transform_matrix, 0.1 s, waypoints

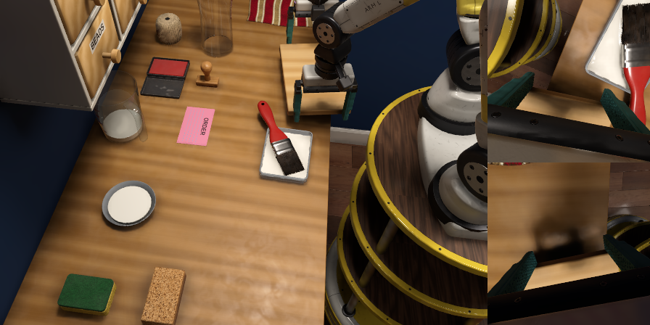R 458 -341 57, 1 -1 -100, -98 -18 -1, 110. L 417 -59 55, -1 2 -100, 98 18 -1, 110. Camera 500 739 894, 8 -60 -80, -99 -14 0
right matrix: 0.175 -0.984 0.011 0.458 -0.984 -0.175 -0.014 -0.341 0.016 -0.009 -1.000 0.057; gripper: 0.110
left matrix: -0.175 0.984 -0.014 0.417 0.984 0.176 0.017 -0.059 0.019 -0.011 -1.000 0.055; gripper: 0.110

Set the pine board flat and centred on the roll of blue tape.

right matrix: 0.179 -0.984 0.004 0.459 -0.984 -0.179 0.000 -0.333 0.001 -0.004 -1.000 0.043
left matrix: -0.167 0.986 -0.003 0.420 0.986 0.167 -0.005 -0.065 -0.005 -0.004 -1.000 0.043
